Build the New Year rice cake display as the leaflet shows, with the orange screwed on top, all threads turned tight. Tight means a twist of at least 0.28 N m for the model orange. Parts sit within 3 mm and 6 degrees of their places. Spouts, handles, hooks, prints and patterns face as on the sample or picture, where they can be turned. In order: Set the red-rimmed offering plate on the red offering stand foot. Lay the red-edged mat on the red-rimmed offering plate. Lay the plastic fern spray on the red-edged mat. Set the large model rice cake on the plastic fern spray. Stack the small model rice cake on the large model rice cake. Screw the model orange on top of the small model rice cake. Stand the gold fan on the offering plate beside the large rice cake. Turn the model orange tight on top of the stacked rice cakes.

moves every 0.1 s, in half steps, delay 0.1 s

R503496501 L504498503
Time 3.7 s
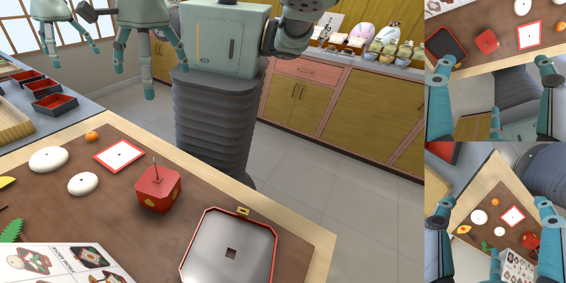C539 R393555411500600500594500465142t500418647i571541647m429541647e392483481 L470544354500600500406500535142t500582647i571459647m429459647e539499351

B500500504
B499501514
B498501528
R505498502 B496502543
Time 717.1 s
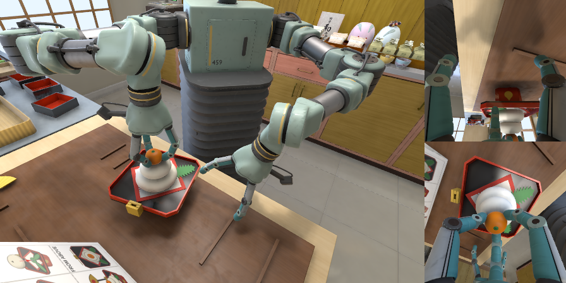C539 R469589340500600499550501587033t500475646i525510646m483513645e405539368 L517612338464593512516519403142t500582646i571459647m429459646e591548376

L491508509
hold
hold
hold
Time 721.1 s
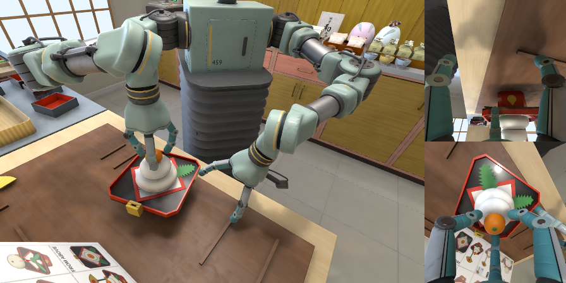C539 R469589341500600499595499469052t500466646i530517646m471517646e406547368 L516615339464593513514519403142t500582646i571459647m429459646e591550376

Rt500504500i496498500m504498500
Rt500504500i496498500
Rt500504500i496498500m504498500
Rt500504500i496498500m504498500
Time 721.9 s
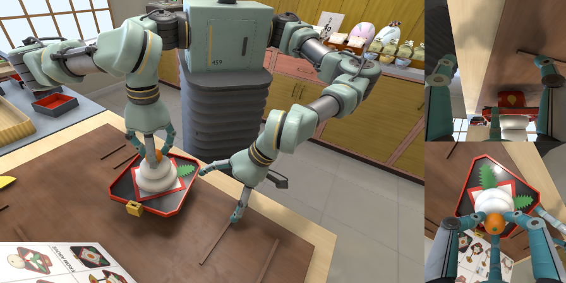C539 R469589341500600499595499469038t500473646i522513647m476514646e406547368 L516615339464593513514519403142t500582646i571459647m429459646e591550376

hold
Rt500524488m530483481
hold
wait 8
R502500504500502500500
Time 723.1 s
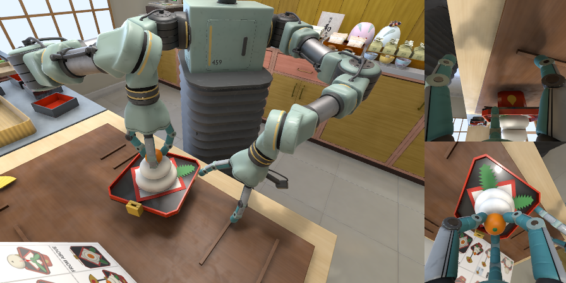C539 R468589341500600499595500469034t500475646i521512646m478513646e406547368 L516615339464593513514519403142t500582646i571459647m429459646e591550376

R502506504500504500500 L500496504
R502506504500508500500
R503506503500514500500t500526486i468482478m533481478 L497498503
R503506503500522500500t500529484i464480474m536479474
R503506503500528500500t500532481i461479470m539477470 L496498502
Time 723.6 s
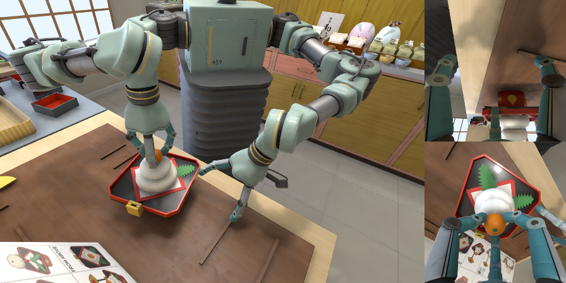C539 R468589341500600499594499466034t500475646i521511645m478514645e406548368 L516615339464593513514519403142t500582646i571459647m429459646e591550376

R503506503501532502500m538476470
R502504504501532502500i460481469m537476470 L498498505
R502504504502530499500 L498498505m499500500
R502504504500526500500
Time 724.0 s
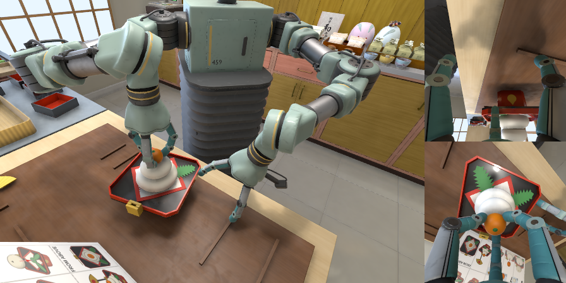C539 R469589341500600499588500452033t500476645i522510645m480514645e406549367 L515615339464592513514519403142t500582646i571459647m430460647e590550376

R502504504500518500500 L497498503m497499499
R502504504500512500500i459482469m536475470
Lm496498498
Lm496497498
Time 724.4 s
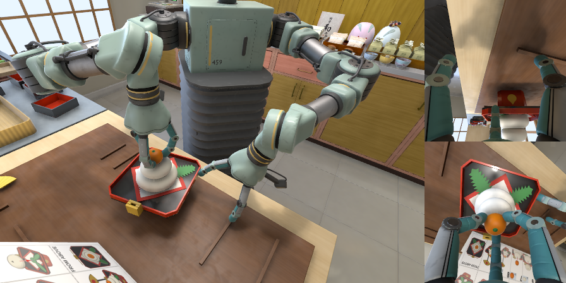C539 R469589341500600499582499443033t500476645i522511645m480514645e407549368 L515615339464592513514519403142t500582646i571459647m431461648e590550376

L497498503499500498500m495497498
hold
Lm494497498
Lm494497497
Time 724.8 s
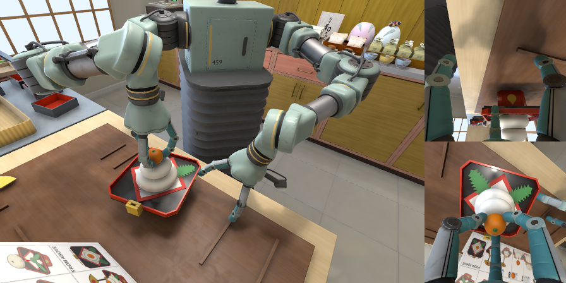C539 R468589341500600499581499442033t500476645i522511645m479514645e406550368 L515615339464592513514519403142t500582646i571459647m432460648e590550376

Lm493497497
Lm493497496
Lm492497496
L500498504
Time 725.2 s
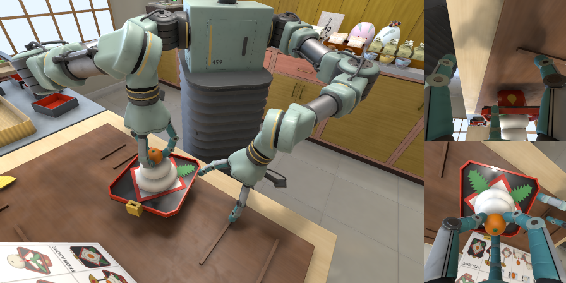C539 R468589341500600499581499442033t500476645i521511645m479513645e406550368 L515615339464593513514519403142t500582646i571459647m431460648e590550376

Ri459482469m536475470 Lm492497496
Lm491497496
L499498503
Lm491496496
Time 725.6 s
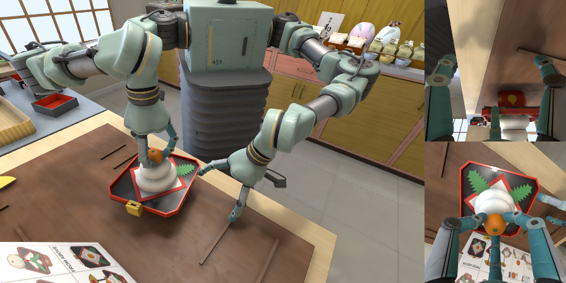C539 R468589341500600499581499442033t500476645i521511645m479513645e406550368 L515615339465593513514519403142t500582646i571459647m430460647e590550376

hold
R503504501500512500500 L497498508
R503504503500528500500 L496496515
R503504503500540500500 L495496522
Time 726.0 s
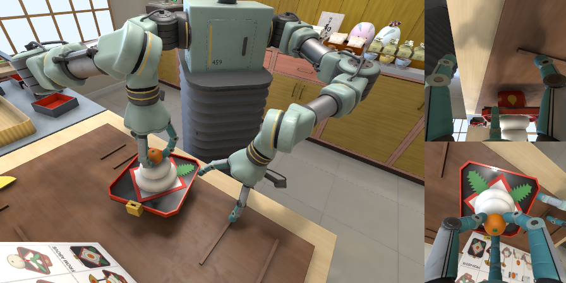C539 R468589341500600499581499441033t500476645i521511645m478513645e406550368 L515616339465593513514519403142t500582646i571459647m430459647e590550376

R503504503500546500500 L492496526m491496496
R503504503500546500500 L490498527m491494496
R503504503500546500500 L488498527
R503504503500540500500i458484469m535474471 L489500525m491490495
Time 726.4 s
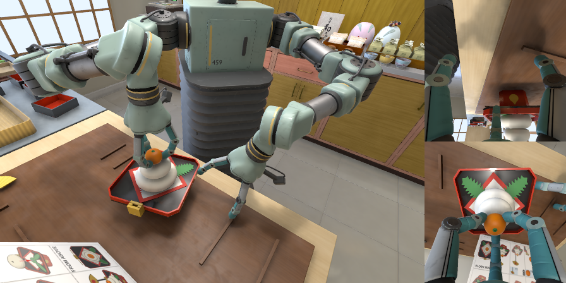C539 R468589341500600499566499425033t500475645i522510645m479514645e407551367 L515615342464593512515519403142t500582646i571459647m430464648e592550376

R503504503500532500500 L490500522m490489494
R505504502500524500500i457486469m534472471 L489502518m489488493
R501498502500498500500 L501498502500500500500m488487492
Lm488486492
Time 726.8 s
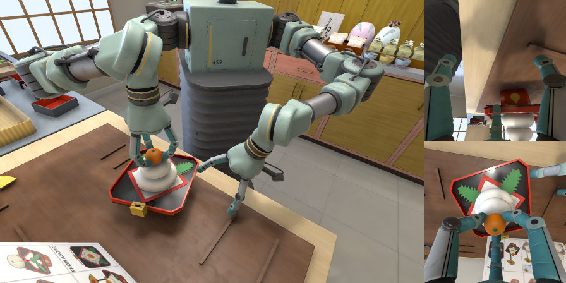C539 R468589341500600499552500415033t500475645i522510645m480514645e407552367 L514615344464592512516519403142t500582646i571459647m431465649e593550377

R501498502 Lm488486491
Lm489489492
hold
Lm490494494
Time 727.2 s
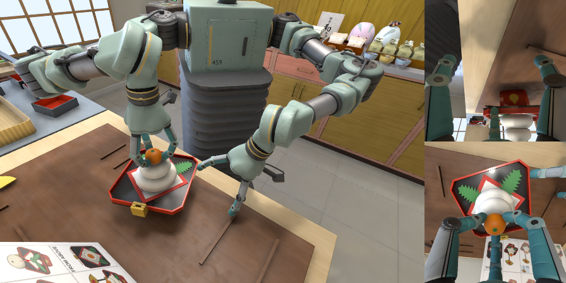C539 R468589341500600500556500417033t500475645i522511645m479513645e407552367 L515615343464592512516519403142t500582646i571459647m428456646e593550377

R503500503500512500500 Lm491495495
R504504505500522500500 Lm491496495
R504504505500530500500 Lm492496496
R504504505499530498500i457486469m534472471 Lm492497496
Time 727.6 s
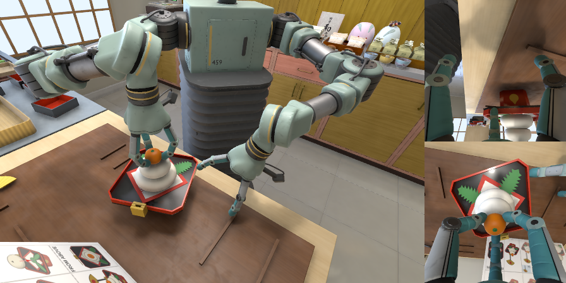C539 R468589341500600500553500415033t500475645i522510645m479513645e407552367 L515615343464592512516519403142t500582646i571459647m428456645e593550377

R505504502500524500500
Lm492496496
R504504500500510500500
Ri456488469m533471471
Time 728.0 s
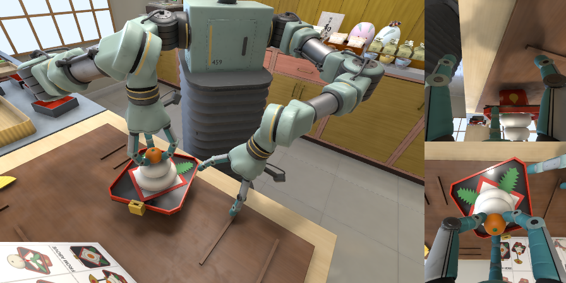C539 R468589341500600500543500410033t500475645i522510645m480514645e408554367 L515615343464592512516519403142t500582646i571459647m429459646e593550377

hold
Lm491495495
R504504500500504500500t500521490i470488483m522480485
R504502500500500500500t500504499i494498499m504496499 L496498506
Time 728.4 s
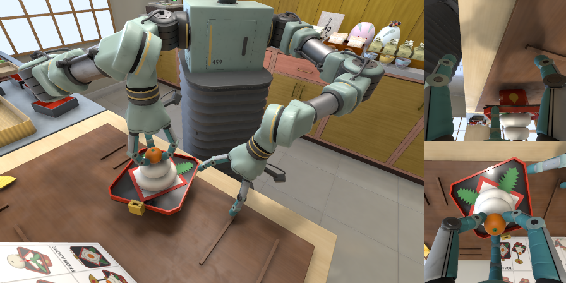C539 R468589341500600500542500409033t500475645i522510645m480514645e408554367 L515615343463592512516519403142t500582646i571459647m429460647e593550377

R504500500500496500500t500499500i501501500m499501500 L498498505
R504500500500494500500t500499500i501502500m498502500 L500498504m492494495
R503498501500492500500t500498500i502503500m498502500 L502498504
R503496503500490500500t500496499i505505500m495503500 L504496505m493495496
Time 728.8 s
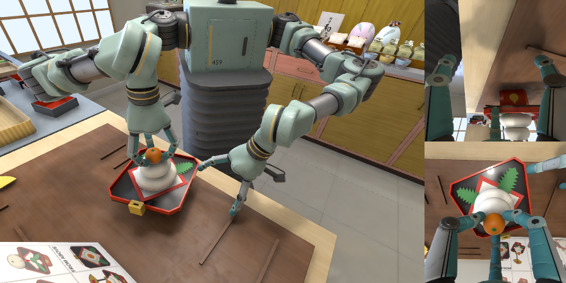C539 R468589341500600500544500410038t500471646i524510646m478514645e408554367 L515615343464592513516519403142t500582646i571459647m428458646e593550377

R502494504t500494500i506505501m494503501 L508496503
R502494504500494500500t500494500i504505501m495502501 L512496501m496498498
Rt500498501m497501501 L512498501m498499500
Ri501502500m498500500 L512498501m503502502
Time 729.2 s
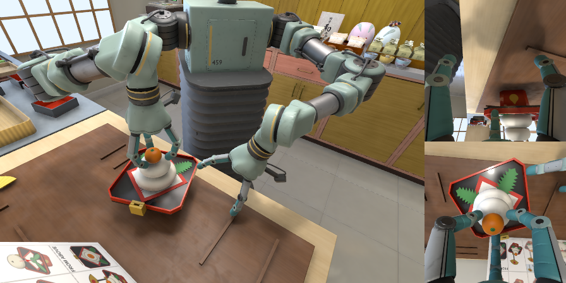C539 R469589341500600500548500413051t500465646i529515646m472517646e408553367 L516615343464592513515519403142t500582646i571459647m423454643e594550377

L512498501m506504504
Rm499500500 Lm507505503
hold
hold
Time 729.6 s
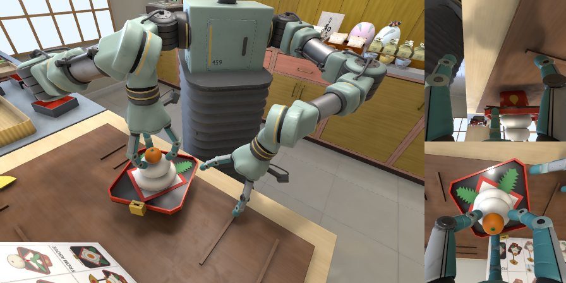C539 R468589341500600500549500413053t500465647i530517646m471517646e408553367 L517615343464592513515519403142t500582646i571459647m427457646e595550377

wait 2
R502492504m499500500
R502488504
R502486504
hold
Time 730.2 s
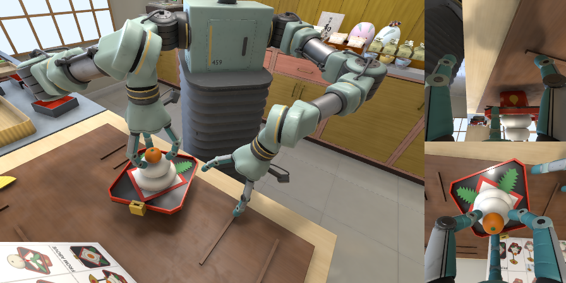C539 R468589341500600500549500413053t500465647i530517646m470517646e408553367 L517615343464592513515519403142t500582646i571459647m429459646e595550377

hold
hold
Rt500503500i511507500m490506500
Ri522513501m478513501
Rt500502500i522513501m478513501
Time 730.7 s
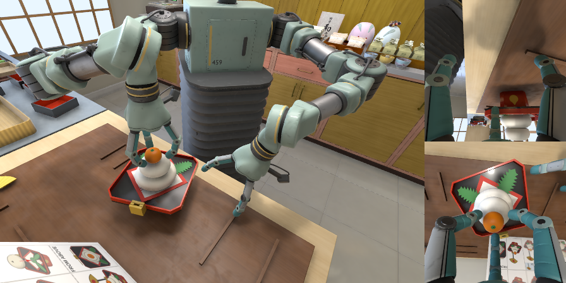C539 R468588341500600500549500413056t500466647i532518646m468518646e408552367 L518615343464592513515519403142t500582646i571459647m429459646e595550377

Ri518511499m481511499
Ri514508499m486508499
Ri511506499m489506499
Ri508505500m492505500
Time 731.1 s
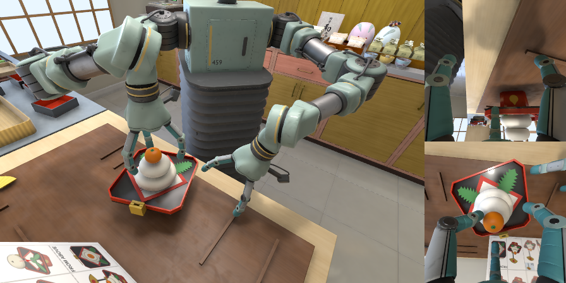C539 R468588341500600500549500413092t500468647i556532647m444533647e408552367 L518615343464592513515519403142t500582646i571459647m429459646e595550377

Ri505503500
Rm498501500
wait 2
R501488502
R497476503
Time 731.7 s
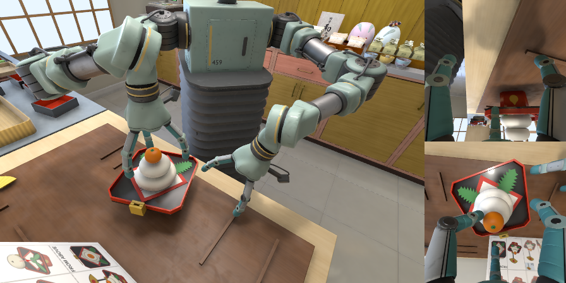C539 R468588341500600500549500413105t500468647i565537647m436537647e408552367 L517615343464592513515519403142t500582646i571459647m429459646e595550377

R479456503
R452444505 L502494504
R409456504500498500500t500501500 L502482504
R373478506500496500500 L499466503
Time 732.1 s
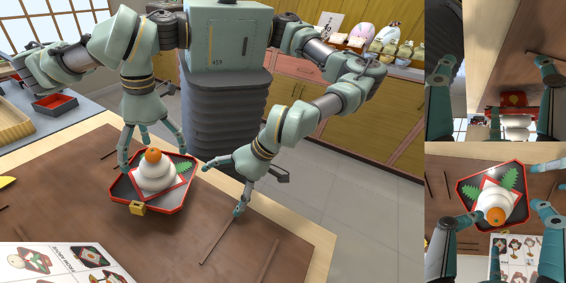C539 R466583341500600500549500413105t500468647i565537647m436537647e406549368 L518615343464592513515519403142t500582646i571459647m429459646e595550377

R349508506500494500500 L497450499500494500500
R340526506498494501500 L490442493499484498500
R338538507498494501500 L482444480499466498500
R340542506 L471448467499450498500
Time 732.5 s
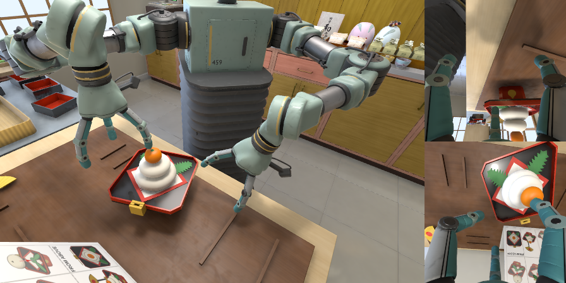C539 R444582342500600500551500414104t500469647i565538647m436537647e391546382 L517609342464592512518519404142t500582646i571459647m429459646e595546377

R340544506501496502500 L465456459499440498500
R341544505501496502500 L464462460500440500500
R340544508500494500500 L470470468498450501500
R340542508498494501500 L480478476499464503500
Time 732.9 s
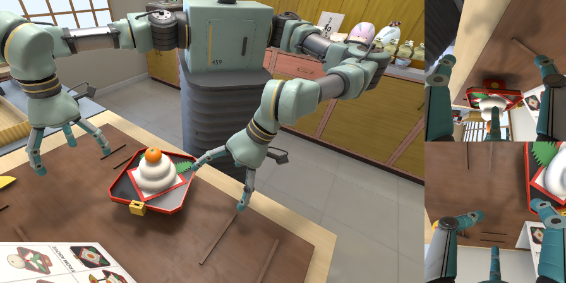C539 R417589342500600500554500416104t500469647i565537647m436537647e379545400 L512602336463593501546519413142t500582646i571459647m429459646e592542376

R340542508498494501500 L489486490499480503500
R341542505 L497492497
R341544505499496503500
R341544505499496503500
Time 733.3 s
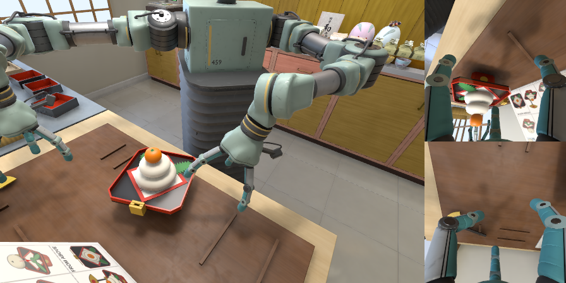C539 R391597343501600500556500417104t500469647i565537647m436537647e374542411 L509599332463593494559519421142t500582646i571459647m429459646e590541375

R342546507499494503500
R349546506
R365544508498496501500
R386540506
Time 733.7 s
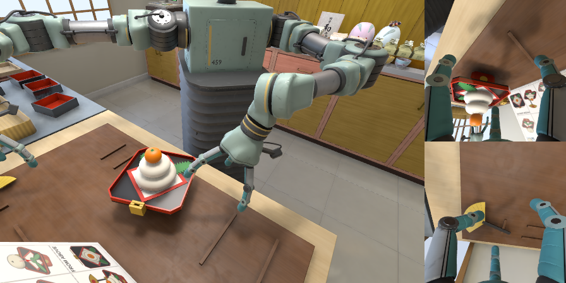C539 R365605343500600500558500419104t500469647i565537647m436537647e374542414 L509599332463593494559519421142t500582646i571459647m429459646e590541375

R418534505
R447526505501498502500
R475516503
hold
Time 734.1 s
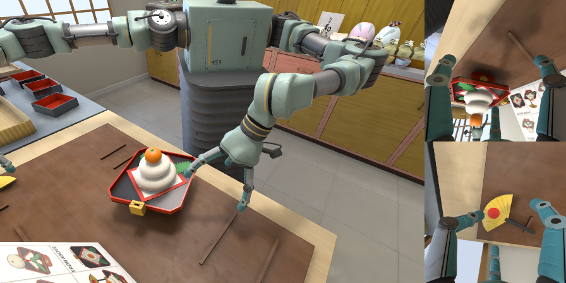C539 R349611344501600500559499420104t500469647i565537647m436537647e375545410 L509599332463593494559519421142t500582646i571459647m429459646e590541375

R499500503
R501498502498500501500
hold
hold
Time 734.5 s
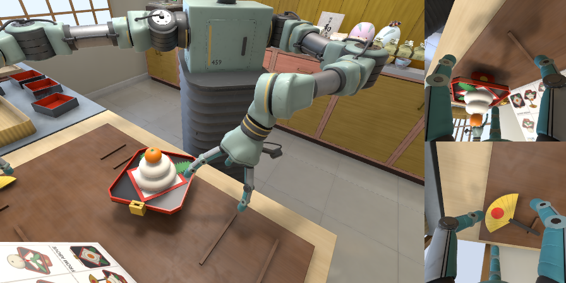C539 R348613344500600500560500420104t500469647i565537647m436537647e375545409 L509599332463593494559519421142t500582646i571459647m429459646e590541375

R503496503
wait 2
R504510505
R504524505
R503540505
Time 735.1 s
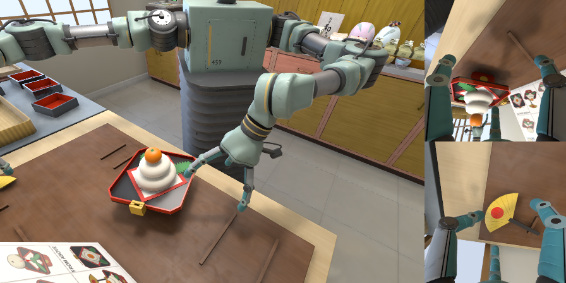C539 R348613343500600499560500420104t500469647i565537647m436537647e375545409 L509599332463593494559519421142t500582646i571459647m429459646e590541375

R502548504
R502546504
R502538504
R502524504
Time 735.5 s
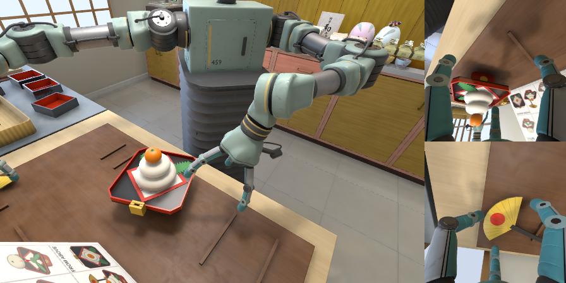C539 R348620344500600500560500420104t500469647i565537647m436537647e376547408 L509599332463593494559519421142t500582646i571459647m429459646e590541375

R503510503500500500500
hold
hold
hold
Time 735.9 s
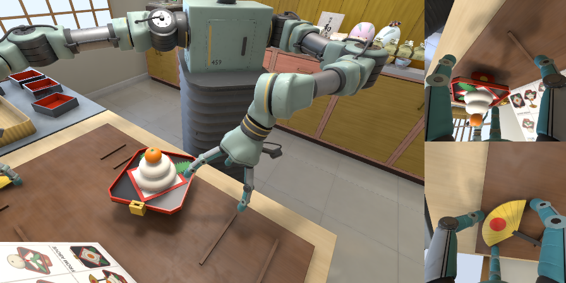C539 R348624344500600500560500420104t500469647i565537647m436537647e376549407 L509599332463593494559519421142t500582646i571459647m429459646e590541375

hold
Rt500504501i498498500m503498500
Ri497498500
Rt500504501
Rt500506500i497499500m503498500
Rt500506500i497498500
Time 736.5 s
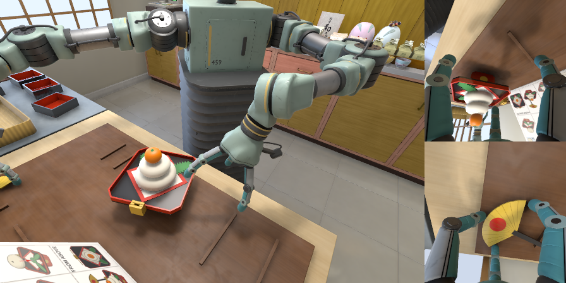C539 R348624344500600500560500420097t500473648i562536647m439535647e376549407 L509599332463593494559519421142t500582646i571459647m429459646e590541375

Rt500506499i497498500m503498500
Rt500507499i497498500m503498500
Rt500508498i497498500m503498500
Rt500508498i496497500m504498500
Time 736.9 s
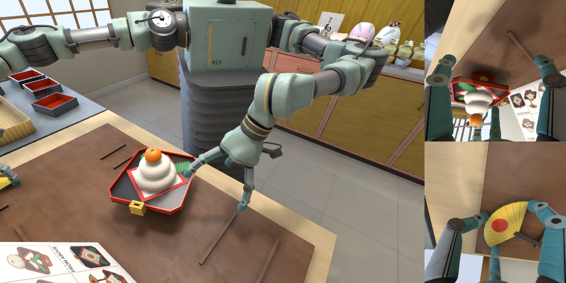C539 R348624344500600500560500420090t500478648i559534647m441534647e376549407 L509599332463593494559519421142t500582646i571459647m429459646e590541375

Rt500509497i495496501m505496501
Rt500510496i494494501m506494501
Rt500511495i494493501m505492501
Rt500511495i495492501m505491501
hold
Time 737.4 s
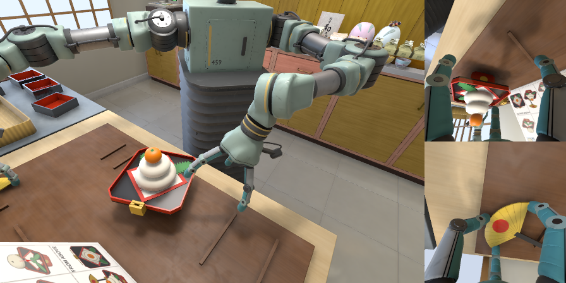C539 R348624344500600500560500420088t500481647i559535646m441536646e376549407 L509599332463593494559519421142t500582646i571459647m429459646e590541375

R502488504
R502474504500498500500
R503456503500490500500
R509444500500474500500
R514440498500454500500
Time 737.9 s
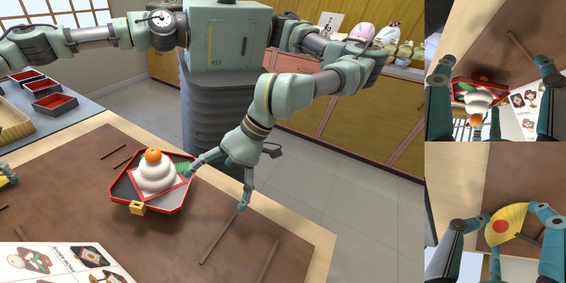C539 R348621344500600500561500421088t500481647i559535646m441535646e376548408 L509599332463593494559519421142t500582646i571459647m429459646e590541375

R518442496500436500500
R520448495500422500500
R521454493500416500500
R522458494500414500500
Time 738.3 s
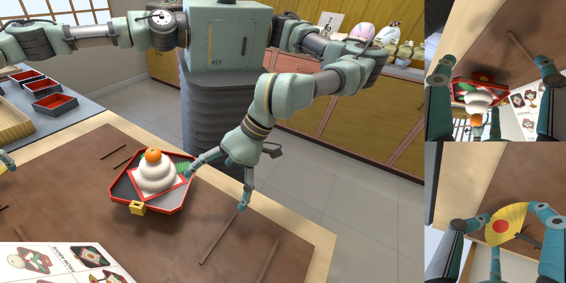C539 R350612343500600500582500443088t500481647i559535646m441535646e375545409 L509599332463593494559519421142t500582646i571459647m429459646e590541375

R522462494500414500500
R523462494498416501500
R523464494498416501500
R522466494500422500500
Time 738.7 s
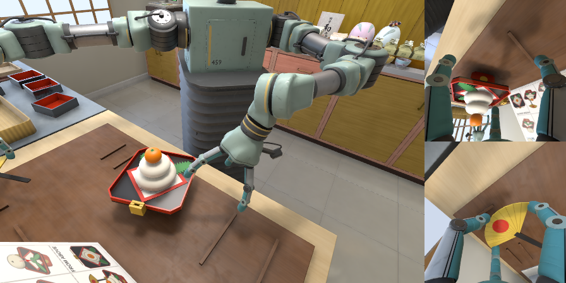C539 R353606341500600500599500487088t500481647i559535646m441535646e375544409 L509599332463593494559519421142t500582646i571459647m429459646e590541375

R518470496500430500500
R514474496500444500500
R510480498500460500500
R508486498500474500500
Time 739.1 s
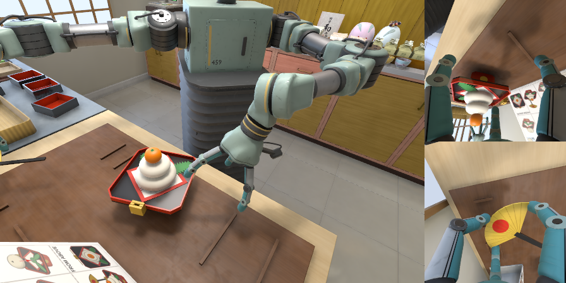C539 R356602340500600500596500527088t500481647i559535646m441535646e375544408 L509599332463593494559519421142t500582646i571459647m429459646e590541375

hold
hold
hold
hold
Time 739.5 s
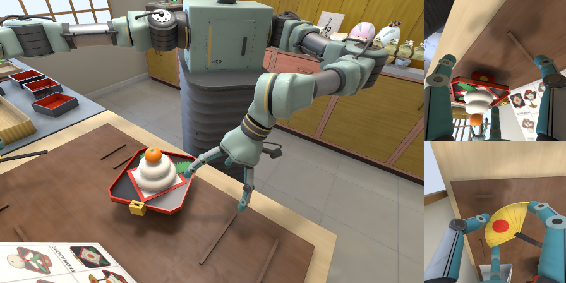C539 R357600339500600500592500538088t500481647i559535646m441535646e376544408 L509599332463593494559519421142t500582646i571459647m429459646e590541375

B500503499
B500512496
B499526491
B499541486
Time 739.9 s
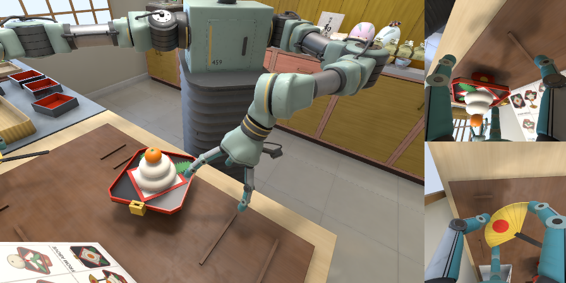C539 R358601341501600501593499537088t500481647i559535646m441535646e377544409 L509599333463593495558519421142t500582646i571459647m429459646e591541376

R512486507 B499553482
B499561480
B499565478
B499567478
